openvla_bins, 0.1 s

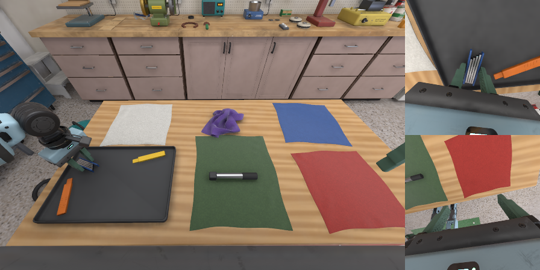R 410 55 296, 1 66 75, 100 -1 0, 110. L -412 98 545, 0 66 75, -35 71 -62, 32. Base. Head 0 49. Camera 1357, 0 -66 -75

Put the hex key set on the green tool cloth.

128 128 128 128 128 128 255 128 128 128 128 128 128 0 128 128 128 128 128
